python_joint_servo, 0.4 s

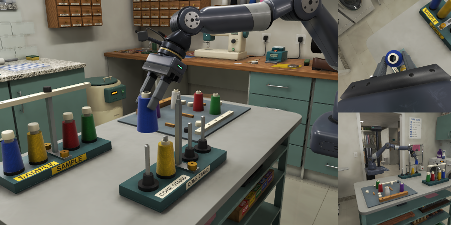R joints -55 58 35 11 55 -20, 456 636 1061, 17 53 -83, 95 -31 0, 43. Torso joints 522. Base. Camera -32 1207 1274, 56 -77 -31, -81 -59 -1
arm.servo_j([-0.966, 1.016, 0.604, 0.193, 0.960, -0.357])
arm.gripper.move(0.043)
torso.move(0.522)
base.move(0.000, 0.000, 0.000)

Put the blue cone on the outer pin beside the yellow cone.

arm.servo_j([-0.987, 1.056, 0.595, 0.192, 0.928, -0.350])
arm.gripper.move(0.033)
